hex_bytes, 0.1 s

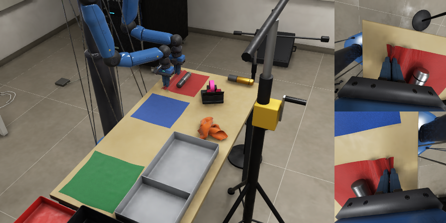R -73 1151 1801, 0 100 0, -89 0 46, 8. L 0 1151 1940, 0 100 1, 89 0 -46, 7. Base. Camera 1165, -4 60 80, 100 6 0

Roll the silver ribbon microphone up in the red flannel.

7FD7EE7CD800800800EEE7F480A7C081E7FB801F04800800800
